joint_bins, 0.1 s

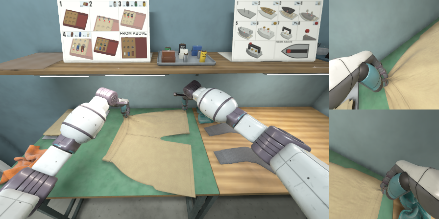R joints 90 25 -61 66 -143 66 -137, 980 -150 841, -1 0 -100, 100 -8 0, 0, tips 21 56 150, 30 68 154, 6 65 153. L joints 71 31 -30 81 34 -72 17, 905 274 840, 0 0 -100, -100 9 -1, 0, tips 23 -48 152, 30 -68 154, 6 -66 153. Torso joints 435. Base. Head 0 37. Camera 224 0 1403, 80 0 -60, 0 -100 0

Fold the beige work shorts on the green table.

128 130 128 134 128 132 130 0 128 128 128 128 128 128 128 128 128 128 129 129 131 129 126 129 0 128 128 128 128 128 128 128 128 128 128 128 128 128 128 128
